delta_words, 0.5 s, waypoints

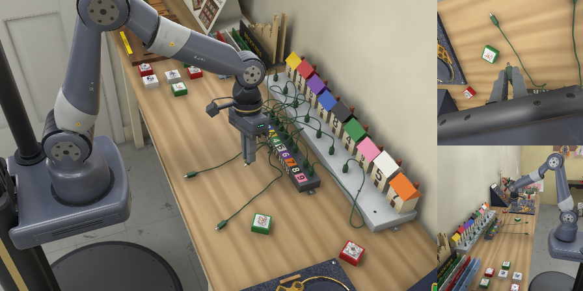R 72 845 835, 5 97 -25, -47 25 85, 11. Base. Camera 1848, 0 70 72, 100 0 0

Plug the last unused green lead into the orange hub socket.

R right 102 down 2 away 76 tipaway 18 cw 8 tipright 29 close 11 B500500500
